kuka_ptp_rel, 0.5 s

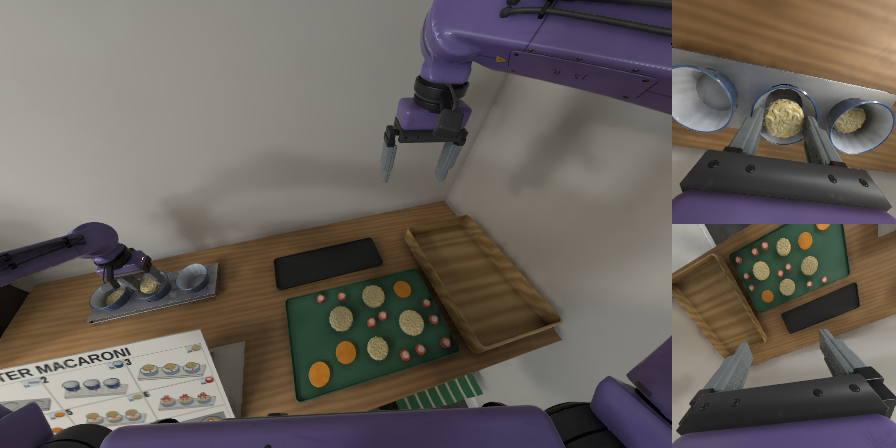R joints 152 31 51 92 -4 -111 79, 468 -160 1278, 0 0 -100, 0 100 0, 94. L joints 127 65 14 79 -45 -64 24, 464 561 897, -1 0 -100, -22 98 0, 56. Torso joints 819. Base. Head -2 49. Camera 128 -3 1532, 65 -3 -76, -4 -100 0

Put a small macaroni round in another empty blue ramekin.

R: PTP_REL {A1 -0.04, A2 -0.03, A3 0.00, A4 -0.05, A5 0.00, A6 0.00, A7 -0.02}
L: PTP_REL {A1 -3.32, A2 -0.92, A3 1.06, A4 -1.36, A5 0.75, A6 2.00, A7 -1.41}
L: GRIP(50.3)
